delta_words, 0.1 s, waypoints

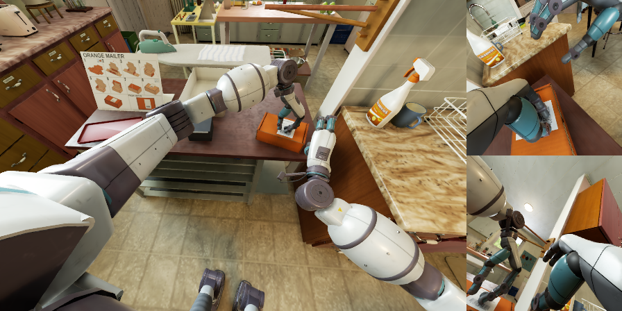R 310 430 404, 33 44 84, 20 -90 39, 82, tips 21 7 154, 30 109 155, 6 109 155. L 241 532 535, -22 97 -5, -95 -20 24, 11, tips 21 -42 153, 29 -74 155, 6 -73 153. Base. Head 18 55. Camera 625, 0 82 58, 100 0 0

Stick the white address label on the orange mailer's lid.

R left 1 down 1 away 1 tipaway 0 open 20t500489499i500511499m500511499 L left 1 up 6 tipaway 0 open 2t500501500i500499500m500498501 B500500500 E501499
